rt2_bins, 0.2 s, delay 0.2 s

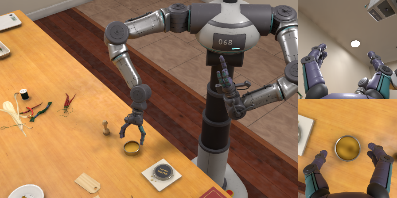R 351 -324 54, 47 -17 -87, -35 -94 0, 68, tips 0 -41 96, 8 39 97, -8 39 96. L 308 -33 359, -3 -35 94, -100 4 -1, 69, tips 0 41 96, 8 -40 97, -8 -40 97. Camera 1211 -114 994, -75 -12 -65, -13 99 -4

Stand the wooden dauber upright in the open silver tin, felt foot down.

0 128 127 129 128 128 128 45 128 128 128 128 128 128 128 128 128 128 128 128 128 128 128 41 128 128 128 128 128 128 128 128 128
